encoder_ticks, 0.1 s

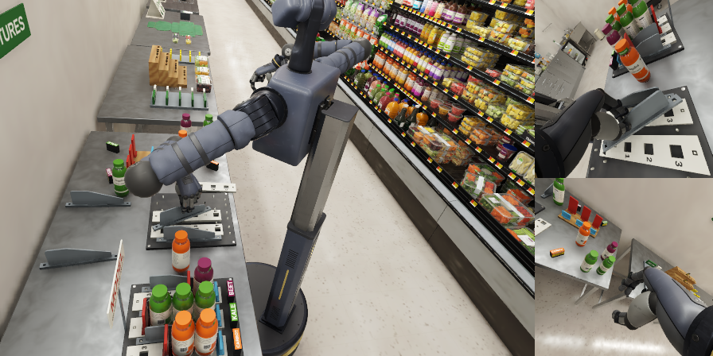R joints 54 114 -66 125 106 -39 -18, 364 -430 317, 1 -2 -100, 91 42 0, 38, tips 15 20 124, 24 74 126, 6 73 125, -10 40 66, -22 39 60. L joints 49 52 -86 118 79 -105 -137, 272 262 99, 0 0 -100, 89 -45 -1, 0, tips 15 -41 124, 23 -55 125, 6 -54 126, -10 -43 56, -22 -41 51. Torso joints 876. Base. Camera -276 974 921, 28 -76 -59, -88 -45 16
2665,3347,1299,3472,3259,1609,1844,38,15,20,124,24,74,126,6,73,125,-10,40,66,-22,39,60,2608,2643,1067,3388,2947,852,484,0,15,-41,124,23,-55,125,6,-54,126,-10,-43,56,-22,-41,51,876,0,0,2048

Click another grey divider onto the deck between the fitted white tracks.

2665,3347,1298,3472,3259,1609,1844,38,15,20,124,24,74,126,6,74,126,-10,40,66,-21,39,60,2675,2608,955,3413,2924,869,454,0,16,-60,117,21,-46,122,5,-44,121,-11,-42,56,-21,-41,51,876,0,0,2048
